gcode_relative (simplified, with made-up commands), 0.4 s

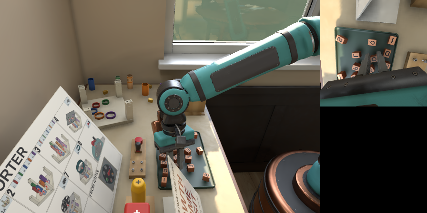R 776 113 26, -8 23 -97, 95 32 0, 19. Camera 871 588 572, -7 -82 -56, -100 6 3

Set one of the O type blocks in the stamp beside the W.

G91 G1 X-2.2 Y-30.2 Z44.6 A-1.0 B-2.3 C9.8 S0.0
